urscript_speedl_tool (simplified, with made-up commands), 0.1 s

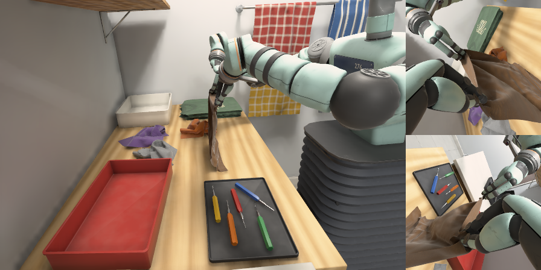R 32 226 860, -31 93 -18, 14 -15 -98, 0, tips 12 33 105, 18 41 105, 4 40 105. L 39 225 706, -34 94 10, 4 12 -99, 0, tips 11 -43 103, 19 -39 104, 6 -43 105. Base. Camera 1258, -2 43 90, 100 5 0

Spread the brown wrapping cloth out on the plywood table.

right: speedl(in_tool([-0.145, 0.012, -0.091, -0.01, -0.38, -0.07]), a=5)
right: rq_move(255)
right: set_thumb([0.000, 0.000, 0.000])
right: set_index([0.000, 0.000, 0.000])
right: set_middle([0.000, 0.000, 0.000])
left: speedl(in_tool([-0.144, -0.013, -0.090, -0.04, -0.36, 0.07]), a=5)
left: rq_move(255)
left: set_thumb([0.000, 0.000, 0.000])
left: set_index([0.000, 0.000, 0.000])
left: set_middle([0.000, 0.000, 0.000])
set_base([0.000, 0.000, 0.00])
